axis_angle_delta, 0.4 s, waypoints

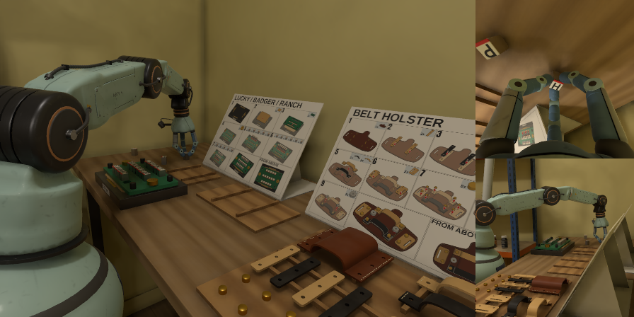R 606 364 30, 9 -1 -100, 99 -6 9, 16, tips 0 -13 146, 16 8 147, -15 8 147. Base. Camera -185 -501 337, 77 58 -27, 61 -79 3

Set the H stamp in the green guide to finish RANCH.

position: -0.8 -0.2 4.4; rotation: 0.00 -0.01 1.00 1.5; gripper: 0.0; thumb: 0.0 0.4 -0.2; index: -1.0 -0.4 -0.4; middle: 1.0 -0.4 -0.4
base: 0.0 0.0 0.0
